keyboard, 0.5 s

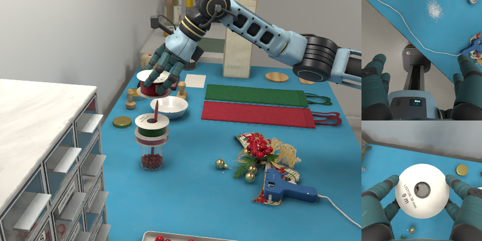R -51 367 895, -57 82 -3, -6 -1 100, 71, tips 19 -43 131, 19 45 131, -19 37 131, -19 -35 131. L 403 269 496, 0 100 0, -61 0 79, 112, tips 19 66 131, 19 -66 131, -19 -66 131, -19 66 131. Camera 594, 1 47 88, 100 -3 0

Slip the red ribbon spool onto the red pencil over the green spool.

R> f2 s4 x15
